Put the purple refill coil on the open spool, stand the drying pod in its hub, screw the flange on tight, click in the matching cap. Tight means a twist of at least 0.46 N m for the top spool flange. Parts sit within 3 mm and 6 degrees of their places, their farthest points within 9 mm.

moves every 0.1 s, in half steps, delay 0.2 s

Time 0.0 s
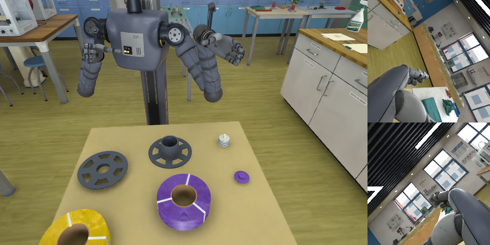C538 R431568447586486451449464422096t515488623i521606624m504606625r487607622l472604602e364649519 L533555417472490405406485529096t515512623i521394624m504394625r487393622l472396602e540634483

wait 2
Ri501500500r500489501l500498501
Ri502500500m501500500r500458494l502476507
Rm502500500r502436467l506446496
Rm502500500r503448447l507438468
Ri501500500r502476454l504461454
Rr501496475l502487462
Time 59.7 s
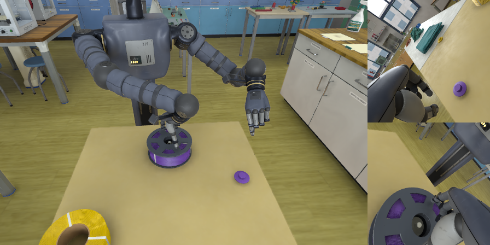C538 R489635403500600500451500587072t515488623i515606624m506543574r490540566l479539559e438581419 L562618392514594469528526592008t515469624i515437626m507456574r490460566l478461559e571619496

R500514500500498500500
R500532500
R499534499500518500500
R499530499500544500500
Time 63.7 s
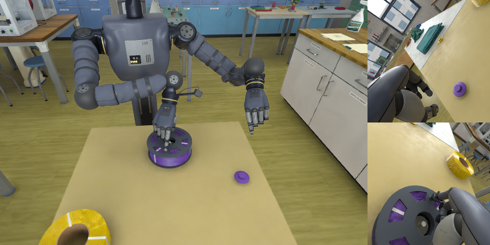C538 R490639403502600500465501406073t506488621i522608623m506543574r490540566l479539559e420600415 L562617393514594469528526592008t515469624i515437626m507456574r490460566l478461559e571619496

R497548497501524504500i493490503
R496548498503518503500i492490502
R496548498503516503500t517505502i492490502
Ri492490502
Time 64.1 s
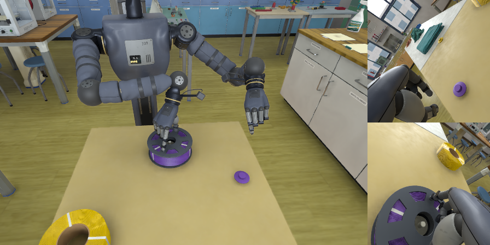C538 R490639403502600499451500413074t508487621i520607624m506543574r490540566l479539559e422595414 L562617393514594469528526592008t515469624i515437626m507456574r490460566l478461559e571619496

Ri492489503
R496548496504510504500i492489503
Ri491489502
Rt516505502i492489502
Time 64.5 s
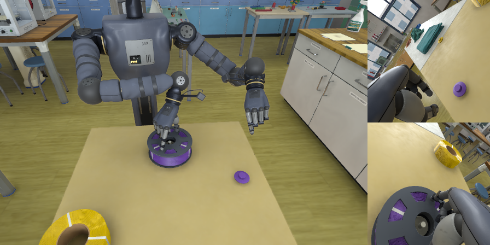C538 R490639403502600499449500414074t509486621i518607624m506543574r490540566l479539559e423594414 L562617393514594469528526592008t515469624i515437626m507456574r490460566l478461559e571619496

Re505504503
Ri494488503
hold
R494548500503508503500i496489503
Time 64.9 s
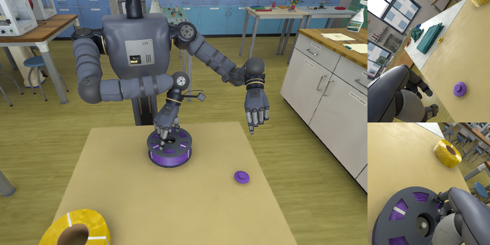C538 R490639402501600499448500414074t510485621i514606623m506543574r490540566l479539559e423592414 L562617393514594469528526592008t515469624i515437626m507456574r490460566l478461559e571619496

Rt514506502
hold
R497548500i498490503
Rt513506502
